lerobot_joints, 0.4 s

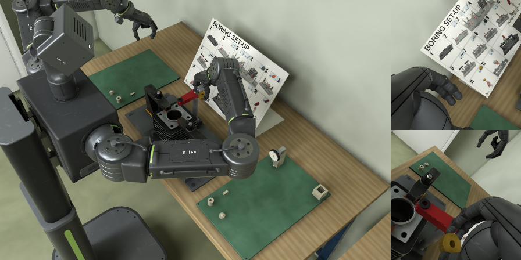R joints 90 43 -82 106 106 -63 -23, 470 -54 226, 0 0 -100, 10 99 0, 23, tips 13 20 104, 20 55 105, 6 56 105, -9 36 47, -18 35 43. L joints 113 80 -100 121 86 -64 22, 469 294 259, 1 0 -100, -93 37 0, 39, tips 13 -13 105, 20 -65 105, 6 -65 106, -8 -34 55, -18 -32 50. Torso joints 707. Base. Camera -138 -800 1162, 40 51 -76, 79 -61 0
{"right_j1.pos": 90.0, "right_j2.pos": 42.8, "right_j3.pos": -82.0, "right_j4.pos": 106.0, "right_j5.pos": 106.1, "right_j6.pos": -63.2, "right_j7.pos": -23.3, "right_grip.pos": 28, "right_thumb_x.pos": 13.3, "right_thumb_y.pos": 20.0, "right_thumb_z.pos": 104.2, "right_index_x.pos": 20.4, "right_index_y.pos": 54.7, "right_index_z.pos": 105.2, "right_middle_x.pos": 5.6, "right_middle_y.pos": 56.5, "right_middle_z.pos": 105.0, "right_ring_x.pos": -8.5, "right_ring_y.pos": 35.5, "right_ring_z.pos": 47.4, "right_little_x.pos": -18.1, "right_little_y.pos": 34.9, "right_little_z.pos": 43.2, "left_j1.pos": 113.3, "left_j2.pos": 80.3, "left_j3.pos": -100.1, "left_j4.pos": 121.2, "left_j5.pos": 86.5, "left_j6.pos": -64.0, "left_j7.pos": 21.9, "left_grip.pos": 49, "left_thumb_x.pos": 12.5, "left_thumb_y.pos": -13.3, "left_thumb_z.pos": 104.6, "left_index_x.pos": 19.6, "left_index_y.pos": -65.0, "left_index_z.pos": 105.3, "left_middle_x.pos": 5.6, "left_middle_y.pos": -65.5, "left_middle_z.pos": 105.5, "left_ring_x.pos": -8.0, "left_ring_y.pos": -33.6, "left_ring_z.pos": 55.4, "left_little_x.pos": -17.9, "left_little_y.pos": -32.4, "left_little_z.pos": 49.7, "t1.pos": 706.7, "forward.pos": 0.0, "left.pos": 0.0, "turn_left.pos": 0.0}

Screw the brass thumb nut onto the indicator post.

{"right_j1.pos": 90.1, "right_j2.pos": 32.1, "right_j3.pos": -81.8, "right_j4.pos": 97.7, "right_j5.pos": 107.0, "right_j6.pos": -64.0, "right_j7.pos": -26.9, "right_grip.pos": 11, "right_thumb_x.pos": 14.1, "right_thumb_y.pos": 29.1, "right_thumb_z.pos": 102.2, "right_index_x.pos": 19.8, "right_index_y.pos": 50.7, "right_index_z.pos": 104.2, "right_middle_x.pos": 5.3, "right_middle_y.pos": 52.2, "right_middle_z.pos": 103.9, "right_ring_x.pos": -8.8, "right_ring_y.pos": 34.9, "right_ring_z.pos": 47.0, "right_little_x.pos": -17.8, "right_little_y.pos": 34.9, "right_little_z.pos": 43.3, "left_j1.pos": 113.0, "left_j2.pos": 80.8, "left_j3.pos": -100.1, "left_j4.pos": 121.2, "left_j5.pos": 86.0, "left_j6.pos": -64.3, "left_j7.pos": 22.5, "left_grip.pos": 49, "left_thumb_x.pos": 12.6, "left_thumb_y.pos": -12.8, "left_thumb_z.pos": 104.6, "left_index_x.pos": 19.5, "left_index_y.pos": -65.1, "left_index_z.pos": 105.2, "left_middle_x.pos": 5.6, "left_middle_y.pos": -65.5, "left_middle_z.pos": 105.5, "left_ring_x.pos": -8.0, "left_ring_y.pos": -33.6, "left_ring_z.pos": 55.0, "left_little_x.pos": -17.7, "left_little_y.pos": -32.5, "left_little_z.pos": 49.7, "t1.pos": 709.7, "forward.pos": -0.1, "left.pos": 0.0, "turn_left.pos": 0.0}
